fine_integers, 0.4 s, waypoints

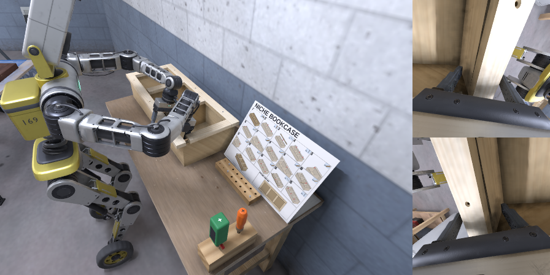R 405 -203 126, -39 -3 -92, 92 8 -39, 87. L 395 -52 126, -39 -4 -92, -92 -7 39, 82. Base. Camera 184 -928 810, 34 66 -66, 89 -45 1
40548,-20298,12649,-19191,-20881,4248,8662,39474,-5176,12625,20709,-19096,-3871,8223,0,0,0

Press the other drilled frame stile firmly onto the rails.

40559,-20298,12738,-19149,-20810,4424,5276,39485,-5183,12716,20689,-19058,-3992,4223,1,4,2
